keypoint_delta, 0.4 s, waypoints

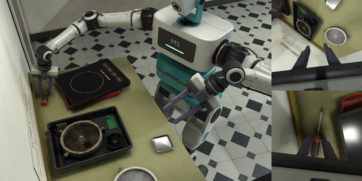R -494 1009 1090, -20 98 -1, 97 20 13, 38. L 133 722 662, -71 71 -6, 63 59 -50, 50. Base. Camera 1035, 0 68 74, 100 0 0

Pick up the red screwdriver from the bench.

R499508501537507503464492493 L500500500500501501499500500 B500500500
